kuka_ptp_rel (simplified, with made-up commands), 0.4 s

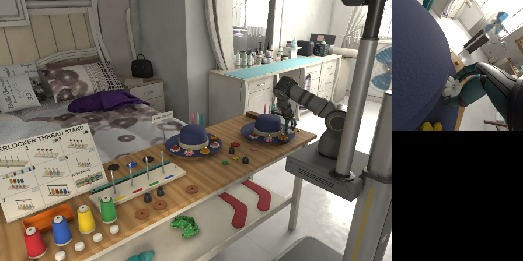R joints -22 63 -55 101 27 25 56, 459 -254 52, 0 1 -100, 4 -100 -1, 49, tips 12 7 105, 20 68 105, 6 70 105. Torso joints 549. Base. Camera -484 1195 784, 72 -56 -40, -62 -78 -2

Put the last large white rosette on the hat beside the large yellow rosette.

PTP_REL {A1 0.39, A2 1.04, A3 0.73, A4 -0.40, A5 0.39, A6 -0.63, A7 0.38}
GRIP(34.4)
SET_index({index_x 1.0, index_y 0.7, index_z -0.1})
SET_middle({middle_x -0.4, middle_y -1.2, middle_z -0.1})
